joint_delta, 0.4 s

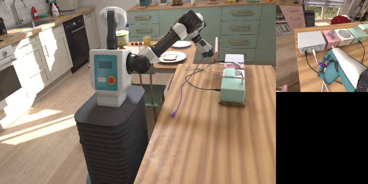R joints -1 132 91 -84 78 -29, 494 -517 893, 42 -15 -90, -63 -76 -17, 1, tips 18 35 106, 19 56 107, 7 45 63, -10 43 56, -22 41 51. Torso joints 122. Base. Camera -1057 -579 1468, 82 32 -47, 31 -95 -10

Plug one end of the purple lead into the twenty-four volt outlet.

R471494459535527523499t501510495i502489494m500500501r500500500l500500500 B500500500
